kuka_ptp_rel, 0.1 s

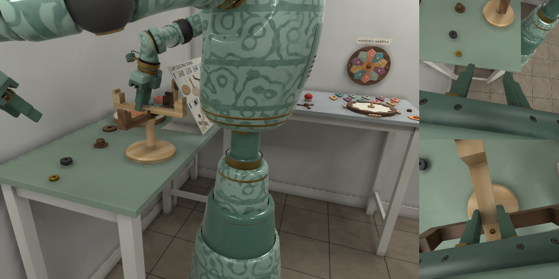R joints 68 -3 -97 97 89 -114 -37, 336 84 168, 26 -3 -96, -7 -100 2, 27. L joints 37 77 -42 72 159 -112 109, 364 478 251, -5 -67 -74, -100 9 -1, 50. Torso joints 489. Base. Camera -172 889 434, 29 -88 -38, -94 -33 2

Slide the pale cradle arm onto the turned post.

R: PTP_REL {A1 -0.32, A2 0.03, A3 -0.13, A4 -0.34, A5 -0.54, A6 0.39, A7 -0.41}
R: GRIP(0.0)
